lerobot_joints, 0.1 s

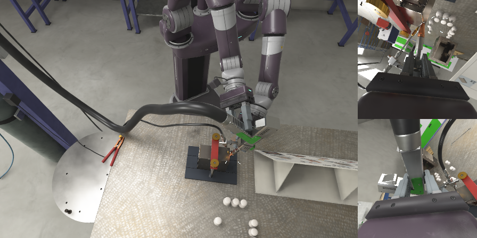R joints -6 13 35 105 36 -53 -151, 589 -243 354, 89 -39 -24, -44 -58 -69, 38. L joints -30 53 23 63 -50 -32 48, 602 -223 224, 50 -76 -42, 74 63 -24, 21. Torso joints 679. Base. Camera 804 -541 953, -48 21 -85, 45 89 -3
{"right_j1.pos": -5.8, "right_j2.pos": 13.3, "right_j3.pos": 34.8, "right_j4.pos": 105.4, "right_j5.pos": 36.1, "right_j6.pos": -53.5, "right_j7.pos": -150.6, "right_grip.pos": 41, "left_j1.pos": -29.5, "left_j2.pos": 53.3, "left_j3.pos": 22.6, "left_j4.pos": 63.5, "left_j5.pos": -50.1, "left_j6.pos": -32.4, "left_j7.pos": 48.5, "left_grip.pos": 23, "t1.pos": 678.7, "forward.pos": 0.0, "left.pos": 0.0, "turn_left.pos": 0.0}

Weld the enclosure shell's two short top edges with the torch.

{"right_j1.pos": -5.4, "right_j2.pos": 13.4, "right_j3.pos": 34.7, "right_j4.pos": 105.2, "right_j5.pos": 35.4, "right_j6.pos": -53.5, "right_j7.pos": -151.4, "right_grip.pos": 30, "left_j1.pos": -29.6, "left_j2.pos": 54.3, "left_j3.pos": 21.9, "left_j4.pos": 62.6, "left_j5.pos": -50.8, "left_j6.pos": -31.9, "left_j7.pos": 49.3, "left_grip.pos": 0, "t1.pos": 678.9, "forward.pos": 0.0, "left.pos": 0.0, "turn_left.pos": 0.0}
